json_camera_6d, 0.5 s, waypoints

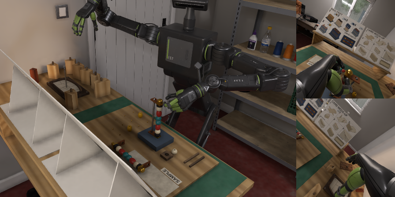R -309 -348 1405, -5 86 50, -61 37 -70, 96, tips 15 -12 123, 21 106 124, 4 106 125, -13 107 122, -28 104 102. L 66 13 1166, -88 22 42, 29 -45 84, 19, tips 17 -23 106, 17 -71 107, 7 -44 74, -10 -41 65, -22 -39 59. Base. Camera 817, 5 -87 -50
{"right": {"position": [-0.309, -0.348, 1.405], "rotation": [0.792, 0.337, -0.509, -0.608, 0.374, -0.700], "gripper": 0.096, "thumb": [0.015, -0.012, 0.123], "index": [0.021, 0.106, 0.124], "middle": [0.004, 0.106, 0.125], "ring": [-0.013, 0.107, 0.122], "little": [-0.028, 0.104, 0.102]}, "left": {"position": [0.066, 0.013, 1.166], "rotation": [-0.372, -0.865, -0.336, 0.289, -0.452, 0.844], "gripper": 0.019, "thumb": [0.017, -0.023, 0.106], "index": [0.017, -0.071, 0.107], "middle": [0.007, -0.044, 0.074], "ring": [-0.010, -0.041, 0.065], "little": [-0.022, -0.039, 0.059]}, "base": [0.000, 0.000, 0.000]}

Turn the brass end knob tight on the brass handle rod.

{"right": {"position": [-0.309, -0.348, 1.405], "rotation": [0.792, 0.338, -0.509, -0.609, 0.372, -0.701], "gripper": 0.096, "thumb": [0.015, -0.012, 0.123], "index": [0.021, 0.106, 0.124], "middle": [0.004, 0.106, 0.125], "ring": [-0.013, 0.107, 0.122], "little": [-0.028, 0.104, 0.102]}, "left": {"position": [0.144, -0.006, 1.131], "rotation": [-0.371, -0.866, -0.335, 0.289, -0.451, 0.845], "gripper": 0.019, "thumb": [0.017, -0.023, 0.108], "index": [0.017, -0.071, 0.107], "middle": [0.007, -0.043, 0.074], "ring": [-0.010, -0.040, 0.066], "little": [-0.021, -0.039, 0.059]}, "base": [0.000, 0.000, 0.000]}
